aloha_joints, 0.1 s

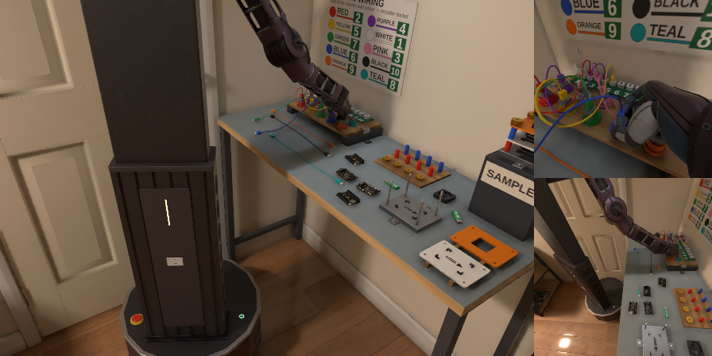R joints -11 28 35 40 117 -31 -54, 291 -523 875, 56 28 -78, 54 -84 8, 3, tips 16 28 90, 16 49 92, 6 38 52, -8 36 47, -18 35 42. Torso joints 926. Base. Camera -1058 -228 1446, 85 -4 -53, -4 -100 1
[-0.184, 0.486, 0.611, 0.701, 2.048, -0.537, -0.950, 0.03, 0.016, 0.028, 0.090, 0.016, 0.049, 0.092, 0.006, 0.038, 0.052, -0.008, 0.036, 0.047, -0.018, 0.035, 0.042, 0.926, 0.000, 0.000, 0.000]

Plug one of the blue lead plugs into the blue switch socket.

[-0.171, 0.485, 0.612, 0.682, 2.047, -0.538, -0.964, 0.00, 0.018, 0.050, 0.074, 0.020, 0.027, 0.075, 0.006, 0.038, 0.052, -0.008, 0.036, 0.046, -0.019, 0.035, 0.042, 0.926, 0.000, 0.000, 0.000]
